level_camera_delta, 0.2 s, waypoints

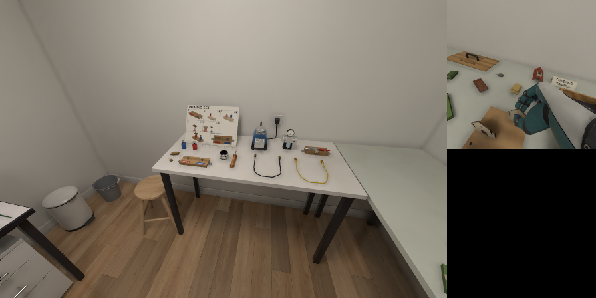R 759 583 -84, 16 87 47, 97 -6 -23, 12, tips 15 31 124, 24 59 125, 6 58 126, -10 40 66, -22 39 60. Base. Head 44 30. Camera 657, -2 52 85, 100 3 0

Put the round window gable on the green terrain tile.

R500506500500500498491t500504500i500495500m500494500r500500500l500500499 B500500501
